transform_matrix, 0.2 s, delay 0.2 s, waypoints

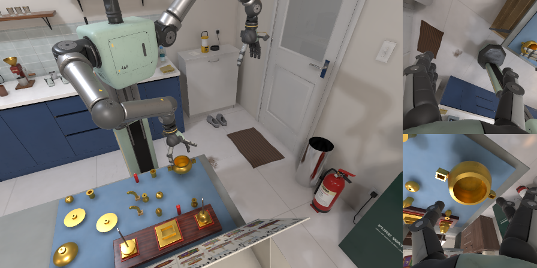R 413 -15 137, 26 2 -97, -9 100 0, 103, tips 0 -61 145, 23 101 131, 0 60 147, -23 101 131. L 456 472 517, 0 0 -100, 0 -100 0, 126, tips 0 76 145, 23 -74 147, 0 -74 147, -23 -74 147. Base. Camera 1039 -487 906, -55 55 -63, 73 68 -3
right matrix: -0.961 -0.091 0.260 0.413 -0.089 0.996 0.020 -0.015 -0.261 -0.004 -0.965 0.137; gripper: 0.103; thumb: 0.000 -0.061 0.145; index: 0.023 0.101 0.131; middle: 0.000 0.060 0.147; ring: -0.023 0.101 0.131
left matrix: 1.000 -0.001 -0.002 0.456 -0.001 -1.000 -0.001 0.472 -0.002 0.001 -1.000 0.517; gripper: 0.126; thumb: 0.000 0.076 0.145; index: 0.023 -0.074 0.147; middle: 0.000 -0.074 0.147; ring: -0.023 -0.074 0.147
base: 0.000 0.000 0.000

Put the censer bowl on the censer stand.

right matrix: -0.961 -0.092 0.260 0.413 -0.090 0.996 0.019 -0.015 -0.261 -0.005 -0.965 0.122; index: 0.023 0.103 0.129; middle: 0.000 0.059 0.147; ring: -0.023 0.103 0.129
left matrix: 1.000 -0.001 -0.001 0.456 -0.001 -1.000 -0.001 0.472 -0.001 0.001 -1.000 0.518
base: 0.000 0.000 0.001
